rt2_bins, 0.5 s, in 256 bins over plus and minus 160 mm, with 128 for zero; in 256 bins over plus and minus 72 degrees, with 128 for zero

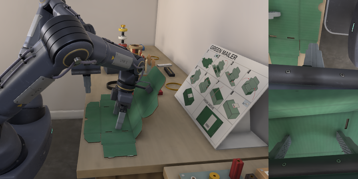R 442 -28 16, -22 0 -98, 0 -100 0, 100. L 331 82 92, 4 0 -100, -100 0 -4, 0. Base. Camera 372 -760 445, 16 91 -39, 99 -16 4

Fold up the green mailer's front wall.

0 128 128 128 128 128 128 23 110 92 69 130 131 138 255 128 128 128
